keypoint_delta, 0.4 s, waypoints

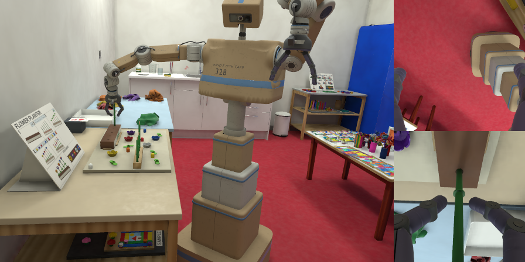R -492 428 1803, -5 94 35, -99 0 -14, 25, tips 0 -23 146, 0 19 146. L 342 86 1051, 0 100 0, -85 0 53, 126, tips 0 75 146, 0 -74 147. Base. Camera 562, 1 27 96, 100 -5 0

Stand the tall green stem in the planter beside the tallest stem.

R513432475503501497487501487t500497500i500506501 L501500500499500500499501500 B500500500
